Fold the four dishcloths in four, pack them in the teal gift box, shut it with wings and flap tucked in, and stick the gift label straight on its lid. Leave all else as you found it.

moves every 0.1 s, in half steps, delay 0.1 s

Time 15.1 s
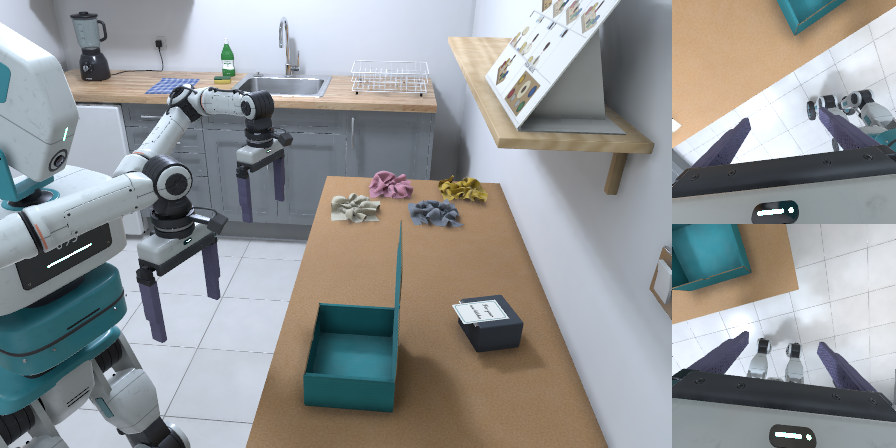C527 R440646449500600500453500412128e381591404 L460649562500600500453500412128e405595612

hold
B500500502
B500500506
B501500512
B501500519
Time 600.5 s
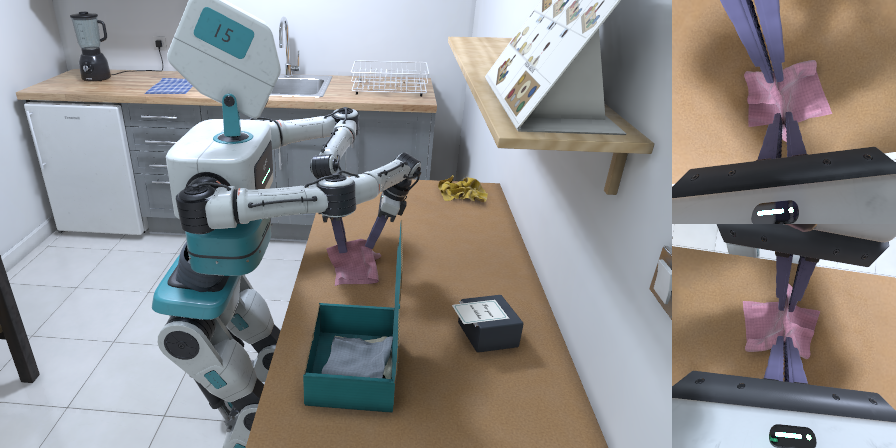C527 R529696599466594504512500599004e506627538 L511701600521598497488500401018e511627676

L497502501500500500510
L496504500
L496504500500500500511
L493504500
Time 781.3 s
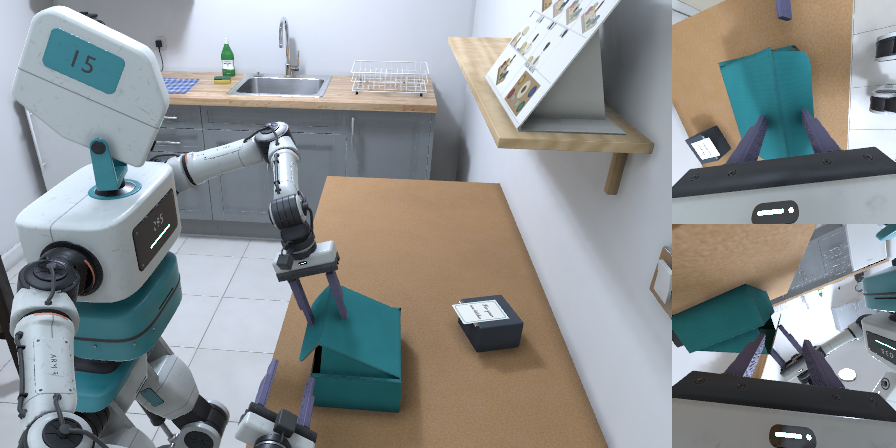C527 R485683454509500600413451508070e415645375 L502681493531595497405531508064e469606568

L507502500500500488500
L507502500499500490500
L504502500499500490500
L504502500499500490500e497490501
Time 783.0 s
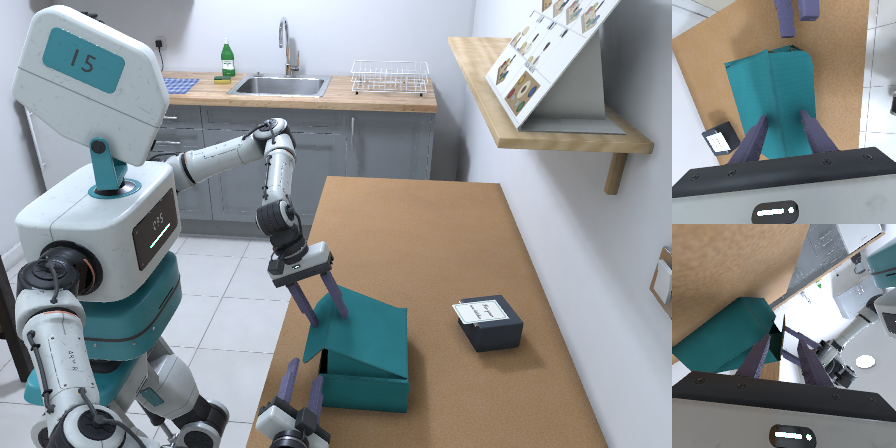C527 R492686460509500600426433506052e423647380 L503681493542591496409542508060e468604568

R503500530
R503500533500500500494
R502500534
R502498532500500500494
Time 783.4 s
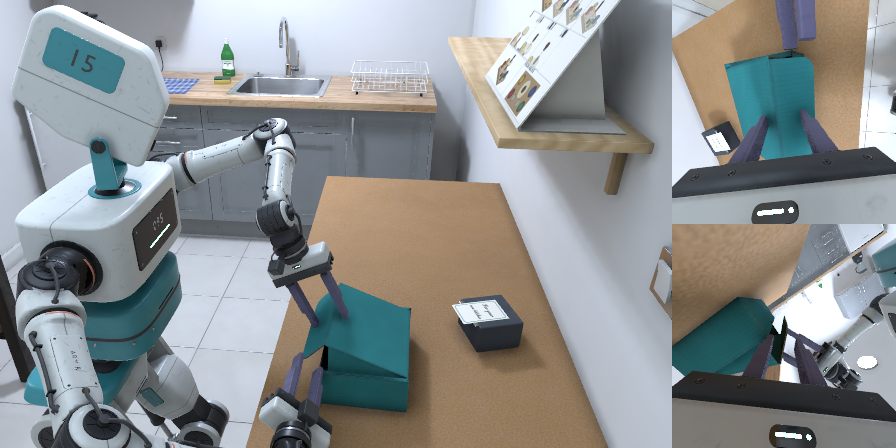C527 R493687466509500600426433507040e425648381 L503681493542591497409542508060e468604568

R501500524
R500500512500500500494
hold
R501500498500500500494
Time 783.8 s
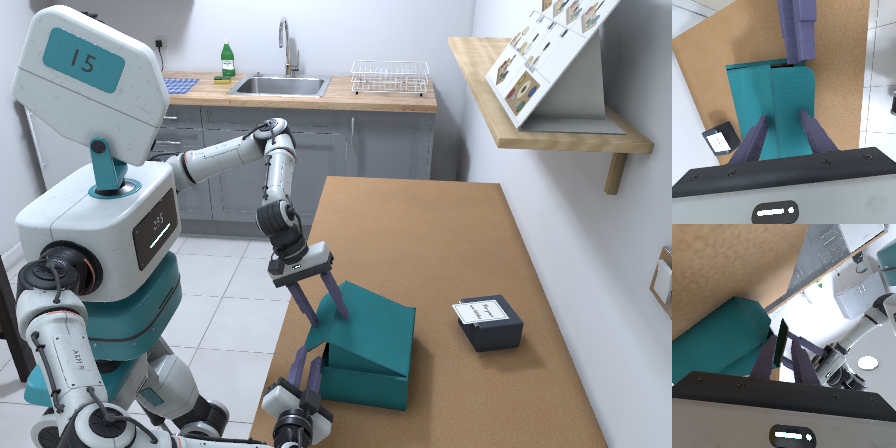C527 R493686471509500600426433507028e426648382 L503681493542591496410542508060e468604568

hold
R500500500500500500494
hold
R500502500500500500494
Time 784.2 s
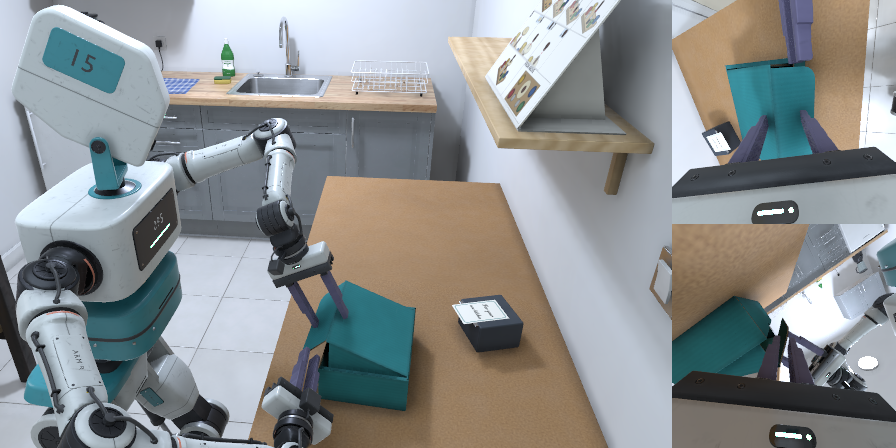C527 R493686471509500600426433507016e426648382 L503681493542591496410542508060e468604568

hold
R500500500500500500497
hold
R501500498500500500497
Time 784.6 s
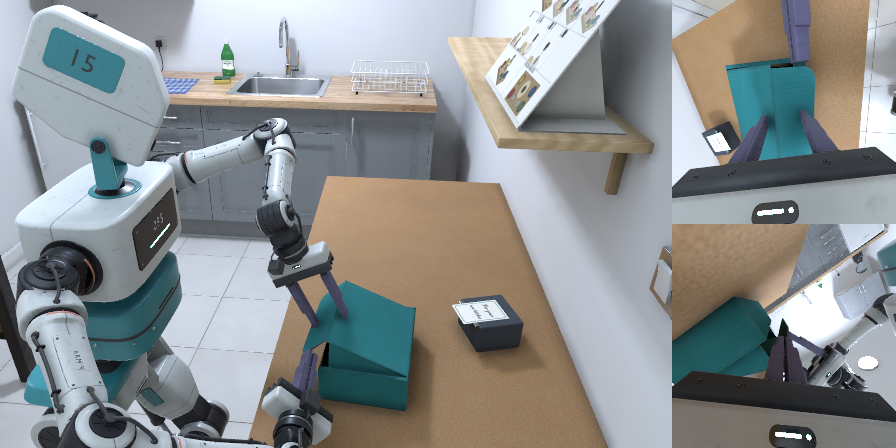C527 R493686471509500600426433507004e426648382 L503681493542591496410542508060e468604568

hold
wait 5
R500500500500500500518
hold
hold
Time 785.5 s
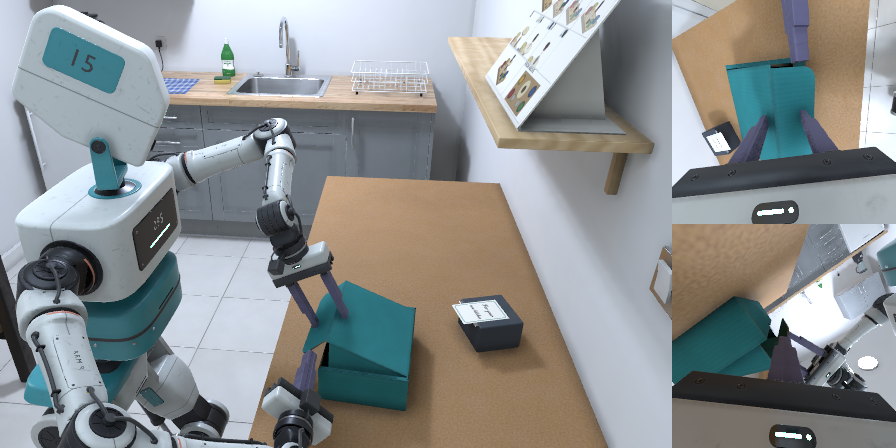C527 R493686471509500600426433507000e426648382 L503681493542591496410542508060e468604568

R500500500
hold
hold
R500500500501504503500
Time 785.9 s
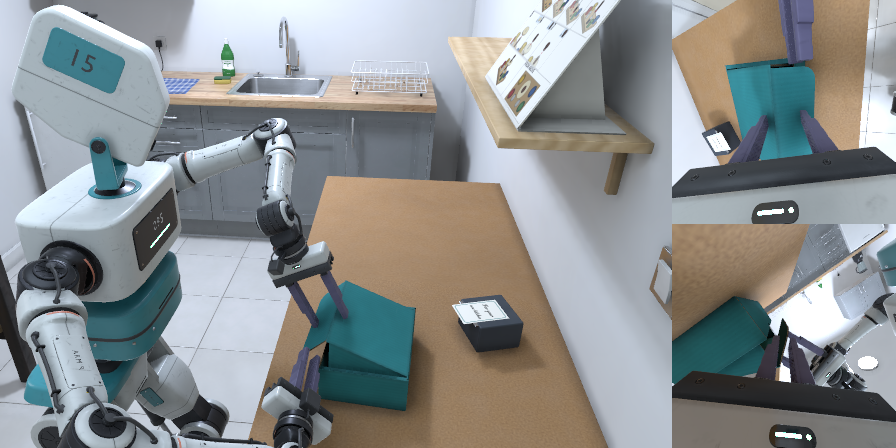C527 R493686471509500600426433507018e426648382 L503681493542591496410542508060e468604568

R499498502502508508500
R497496501501512510500
R497496501501512510500
R499498509502508508500
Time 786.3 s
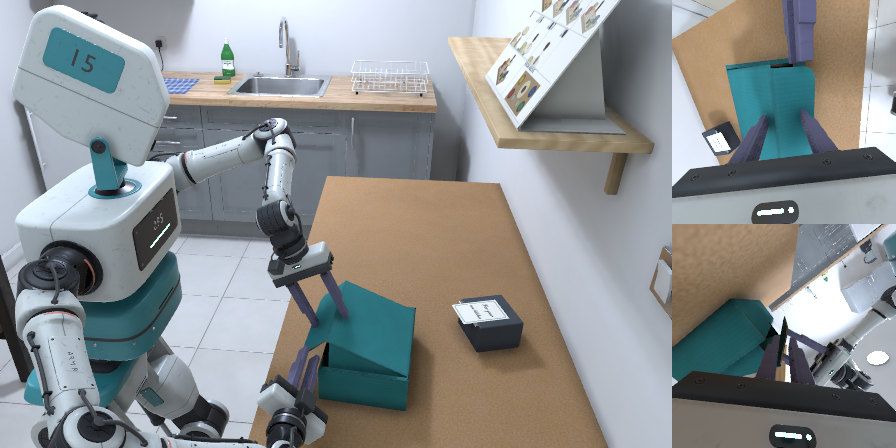C527 R492686471515500599430429511018e423648380 L503681493542591496410542508060e468604568

R502500520
R505500526
R507498528500502500500e516496508
R505498519e511496505
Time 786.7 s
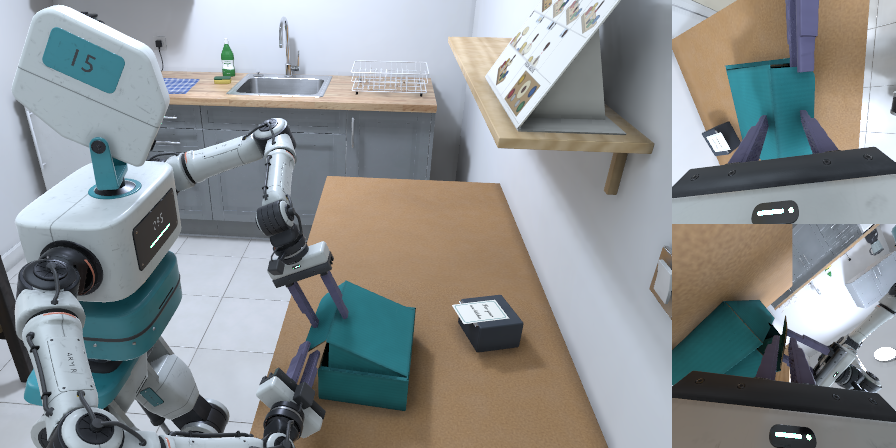C527 R493686475518500598433427512018e422648380 L503681493542591496410542508060e468604568

R502500508e503500502
Re502500501
hold
R500500500500500500482
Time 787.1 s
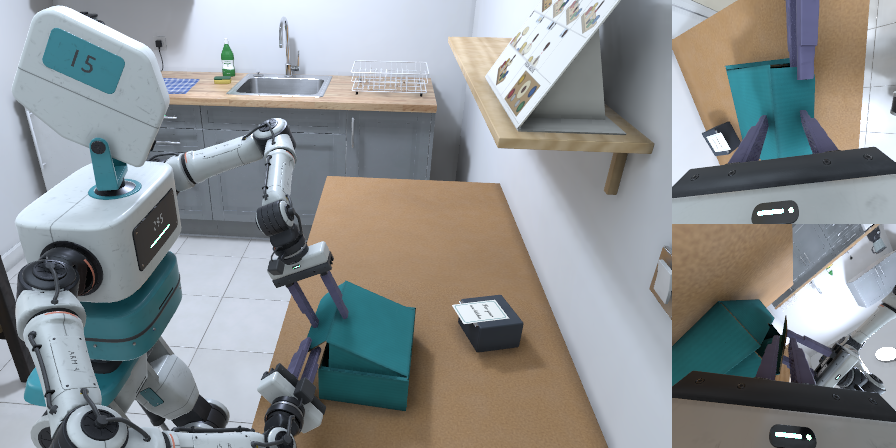C527 R493686477519500598433427513018e424648380 L503681493542591496410542508060e468604568

hold
hold
hold
hold
hold
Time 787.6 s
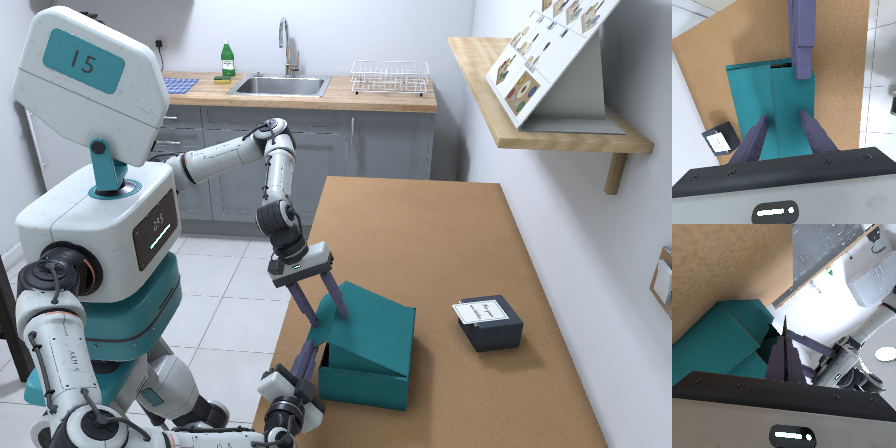C527 R493685477519500598433427513003e424647380 L503681493542591496410542508060e468605568

hold
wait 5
L500496500500500504525
L500490500502500513540
L504488500504500521540
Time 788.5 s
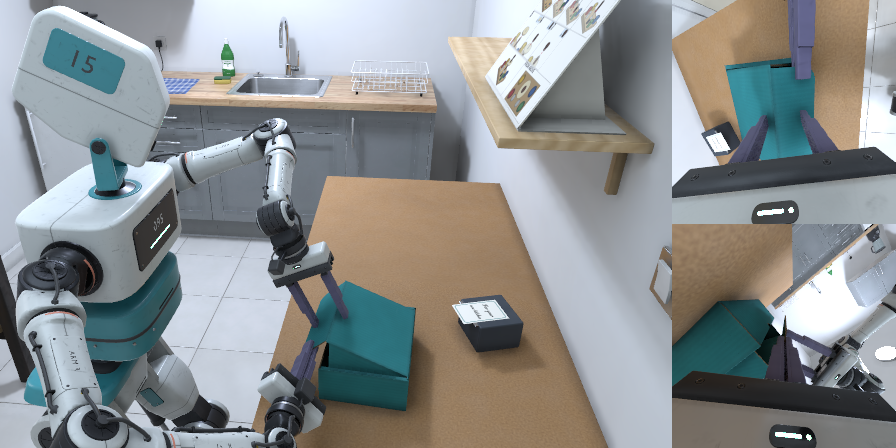C527 R493685477518500598433427512002e424648380 L503681493540591496409541508060e468605569

L507490500502500527540
L510494499502500532540
L513496498503500533540
L511500497503500530500
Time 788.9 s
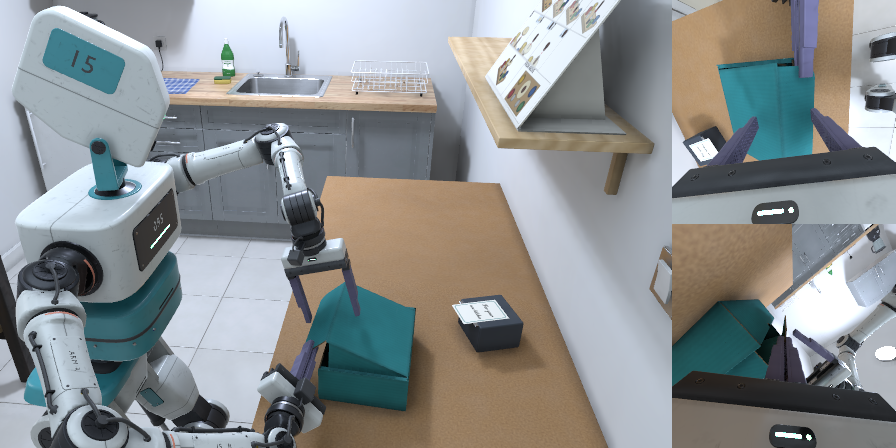C527 R493685477519500598433427512002e424648380 L505679493522598498403522509100e469607566

L508504498501500524500
L507510500501500517500
L504512500501500510500
L503514499501500506500
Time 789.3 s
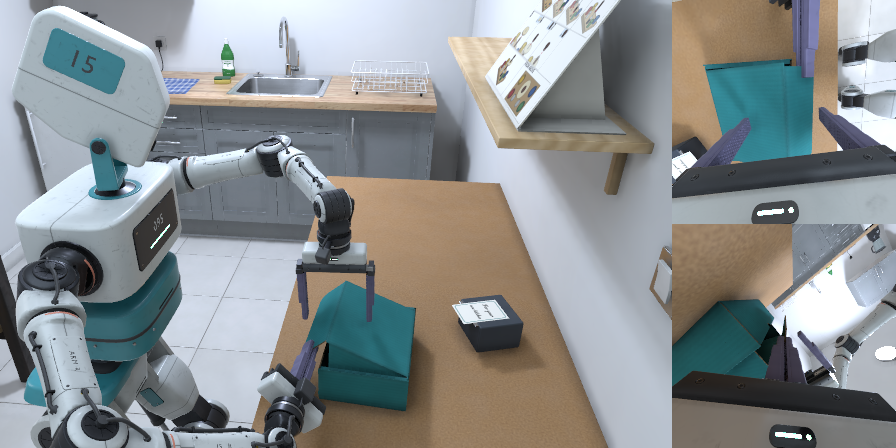C527 R493685477519500598433427512002e424648380 L507680493502600500400502509127e470612559

L502514501
R501500498499498497500 L500512500
R499500497499498494500 L500508500
R499500494496498491500 Le499496502
